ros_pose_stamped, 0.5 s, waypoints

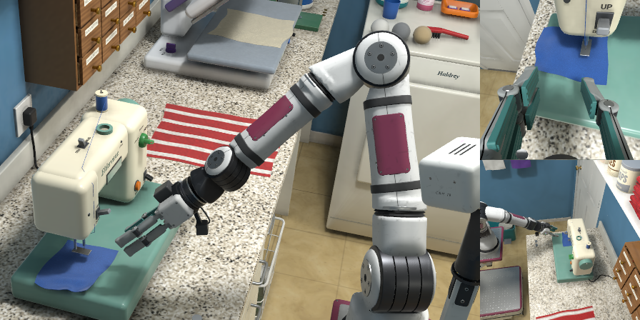R 773 -40 1065, 70 23 -68, 17 -97 -15, 48. Camera 387 1040 2011, 14 -83 -55, -97 -22 8
pose: {position: {x: 0.7727, y: -0.0404, z: 1.0654}, orientation: {x: -0.914, y: -0.050, z: -0.388, w: 0.103}}
gripper: {position: 0.0476}

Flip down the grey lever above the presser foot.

pose: {position: {x: 0.8032, y: -0.0515, z: 1.1241}, orientation: {x: -0.914, y: -0.051, z: -0.388, w: 0.103}}
